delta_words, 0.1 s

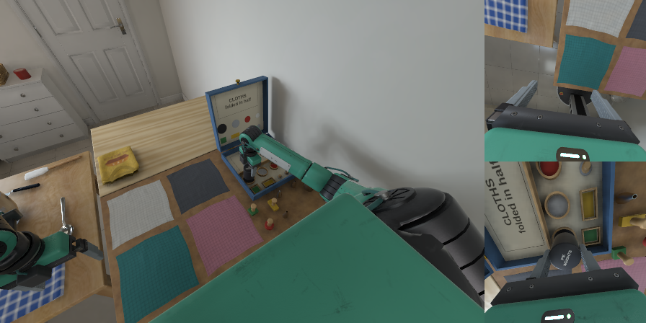R 36 702 564, 0 100 0, 52 0 -85, 56. L -406 501 99, 0 100 1, 85 0 53, 110. Base. Head -31 49. Camera 1577, 0 75 66, 100 0 0

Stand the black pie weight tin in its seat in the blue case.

R down 4 tipaway 0 close 8 L right 0
